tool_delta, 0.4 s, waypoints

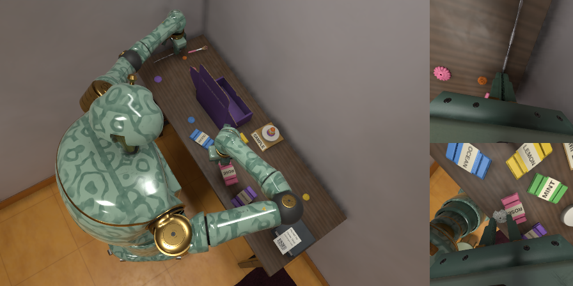R 112 1089 404, -1 100 3, 99 1 14, 23. L -98 1173 1014, -4 100 5, -53 -6 84, 3. Base. Camera 1200, 7 91 40, 100 -8 0

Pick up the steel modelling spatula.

R503495496509516495494 L562443441507501519497 B500500500
